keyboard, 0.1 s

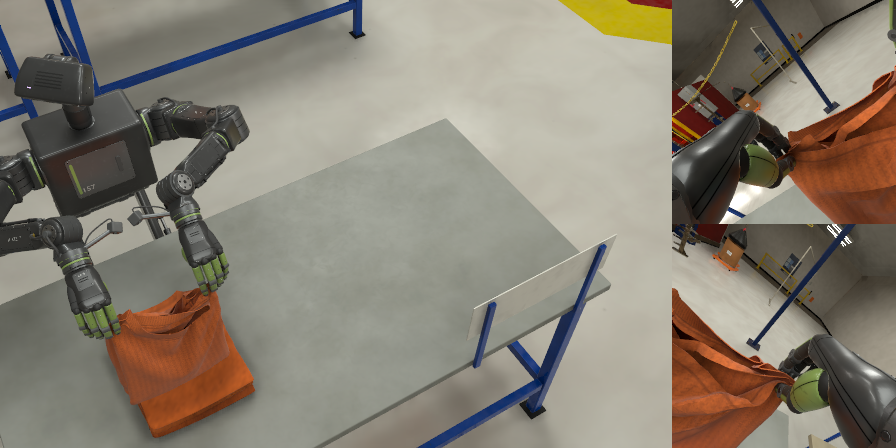R -478 1321 830, 20 92 -34, 45 -39 -80, 2, tips 13 41 122, 21 58 125, 3 58 125, -12 53 122, -28 55 109. L -298 1325 936, 17 92 -35, -41 39 82, 1, tips 19 -42 122, 21 -59 126, 4 -56 125, -13 -51 122, -28 -53 109. Base. Camera 1721, -1 77 64, 100 1 0

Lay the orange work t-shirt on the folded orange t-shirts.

R> d6 f2 s6 k1 x2 L> d5 f1 s6 x1
